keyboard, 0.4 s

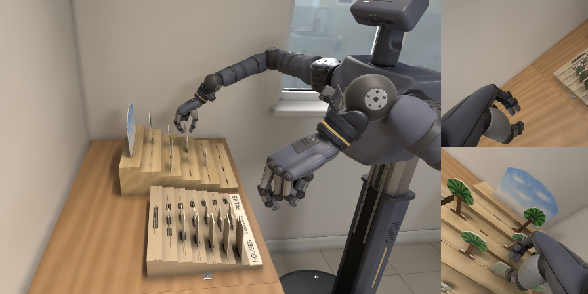R -109 570 1287, 0 100 0, -99 0 -15, 19, tips 15 30 124, 23 64 125, 7 64 125, -10 40 66, -21 39 60. L 132 347 495, 0 100 0, 99 0 15, 19, tips 15 -30 124, 24 -64 125, 7 -64 125, -10 -40 66, -21 -39 60. Base. Camera 1549, 2 45 89, 100 -6 0

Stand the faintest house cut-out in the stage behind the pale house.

R> f12 w1
